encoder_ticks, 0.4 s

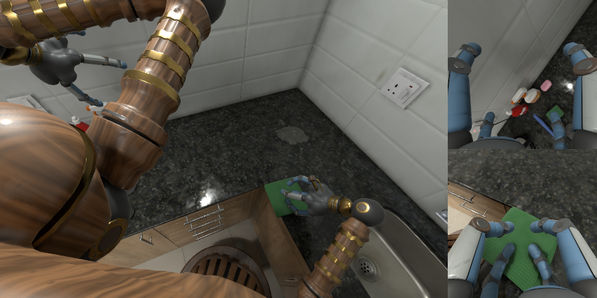R joints 39 -11 -26 127 43 -105 66, 498 -107 904, 26 67 -69, 51 -70 -49, 50, tips 0 -35 179, 34 0 179, -3 34 179, -36 -2 179. L joints -2 108 79 138 -65 -104 -14, 432 659 1326, 70 29 -66, 45 -89 9, 195, tips 0 110 179, 110 0 179, 0 -110 179, -110 0 179. Torso joints 419. Camera 99 31 1654, 53 24 -81, 41 -91 0
2493,1918,1753,3495,2533,854,2799,50,0,-35,179,34,0,179,-3,34,179,-36,-2,179,2022,3275,2943,3618,1307,867,1894,195,0,110,179,110,0,179,0,-110,179,-110,0,179,419

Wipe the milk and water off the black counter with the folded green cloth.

2484,1917,1750,3476,2548,849,2786,70,0,-35,179,35,0,179,-9,54,184,-69,2,185,2020,3275,2941,3617,1306,867,1896,195,0,110,179,110,0,179,0,-110,179,-110,0,179,418
